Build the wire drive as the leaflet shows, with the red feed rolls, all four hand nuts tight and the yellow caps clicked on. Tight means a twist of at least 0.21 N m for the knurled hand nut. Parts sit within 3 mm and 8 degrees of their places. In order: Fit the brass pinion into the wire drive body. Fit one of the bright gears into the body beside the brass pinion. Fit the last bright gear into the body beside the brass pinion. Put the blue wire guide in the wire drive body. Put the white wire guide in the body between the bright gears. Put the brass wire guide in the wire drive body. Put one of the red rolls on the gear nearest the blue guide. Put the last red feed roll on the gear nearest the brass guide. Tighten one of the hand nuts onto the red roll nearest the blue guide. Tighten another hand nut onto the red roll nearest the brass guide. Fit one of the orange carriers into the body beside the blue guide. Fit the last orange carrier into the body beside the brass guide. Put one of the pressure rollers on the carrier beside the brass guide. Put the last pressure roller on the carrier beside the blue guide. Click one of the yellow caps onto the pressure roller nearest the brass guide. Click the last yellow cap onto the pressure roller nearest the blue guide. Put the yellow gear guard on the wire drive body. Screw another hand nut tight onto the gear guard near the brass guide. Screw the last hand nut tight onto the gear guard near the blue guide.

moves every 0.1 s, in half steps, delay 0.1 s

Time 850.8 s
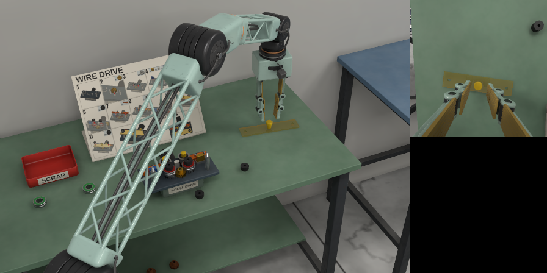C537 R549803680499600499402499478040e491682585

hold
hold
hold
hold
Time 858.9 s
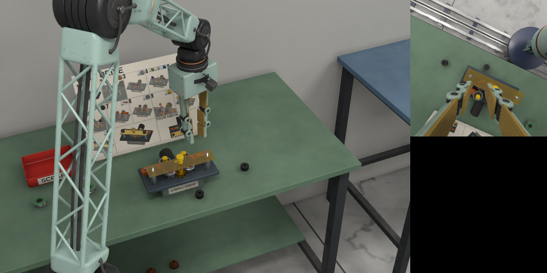C537 R488767608499600500425499434038e445618520

R581548537501440497500
R581554537501440497500
R579560535503440495500
R574564533503440495500
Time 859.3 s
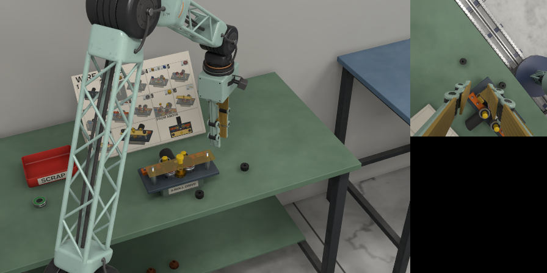C537 R505777616498600499461498408042e457626533

R569568530503440497500
R561574526503442497505
R546574519503448497500
R530568514503458495500
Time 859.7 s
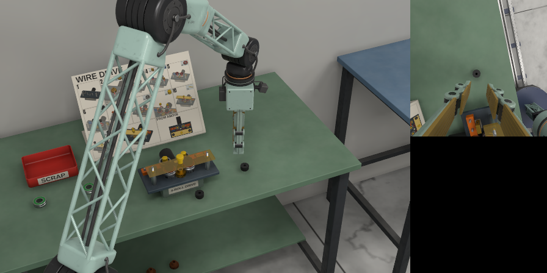C537 R520791623498600499504499400042e469636545

R514552506503474495500
R505536503503488497497
R500518500
hold
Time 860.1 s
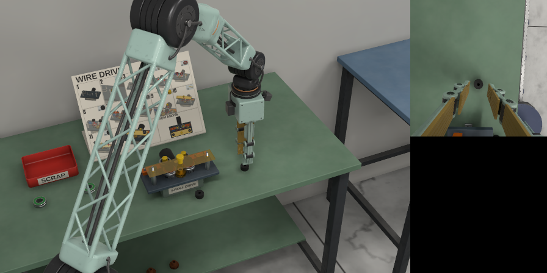C537 R524803625499600499526499403047e475642551

hold
hold
hold
hold
